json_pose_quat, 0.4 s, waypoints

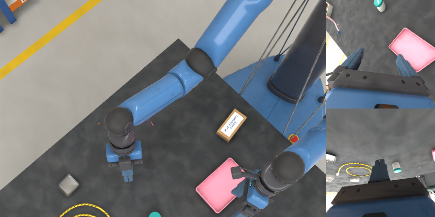R 688 -275 72, 36 30 -88, -65 76 -1, 2. L 602 26 121, 54 -20 -82, -84 -24 -49, 94. Base. Camera 817 -68 1312, -27 -18 -94, -55 83 0
{"right": {"position": [0.688, -0.275, 0.072], "rotation": [0.229, -0.337, 0.910, 0.080], "gripper": 0.002}, "left": {"position": [0.602, 0.026, 0.121], "rotation": [0.099, -0.734, 0.610, -0.282], "gripper": 0.094}, "base": [0.000, 0.000, 0.000]}

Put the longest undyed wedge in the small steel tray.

{"right": {"position": [0.729, -0.328, 0.073], "rotation": [0.265, -0.140, 0.954, 0.009], "gripper": 0.006}}
